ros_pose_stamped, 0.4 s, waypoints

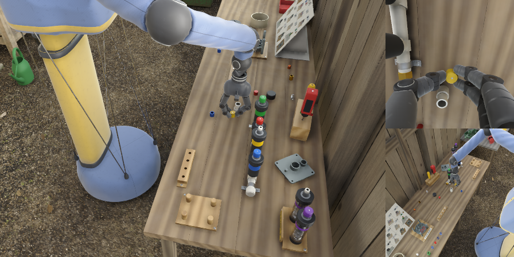R 728 -250 64, -3 0 -100, -100 4 3, 12, tips 0 -17 175, 15 16 178, -15 18 178. Base. Camera 720 -1337 1019, -11 70 -70, 99 16 0
pose: {position: {x: 0.7285, y: -0.2505, z: 0.0639}, orientation: {x: 0.692, y: -0.722, z: -0.011, w: 0.009}}
gripper: {position: 0.0121}
thumb: {thumb_x: 0.0000, thumb_y: -0.0172, thumb_z: 0.1754}
index: {index_x: 0.0152, index_y: 0.0164, index_z: 0.1778}
middle: {middle_x: -0.0152, middle_y: 0.0184, middle_z: 0.1777}
base: {forward: 0.0000, left: 0.0000, turn_left: 0.000}

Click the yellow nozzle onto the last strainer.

pose: {position: {x: 0.7203, y: -0.3200, z: 0.1777}, orientation: {x: 0.692, y: -0.722, z: -0.012, w: 0.011}}
gripper: {position: 0.0000}
thumb: {thumb_x: 0.0000, thumb_y: 0.0083, thumb_z: 0.1628}
index: {index_x: 0.0152, index_y: -0.0064, index_z: 0.1679}
middle: {middle_x: -0.0152, middle_y: -0.0036, middle_z: 0.1687}
base: {forward: -0.0001, left: 0.0000, turn_left: 0.000}
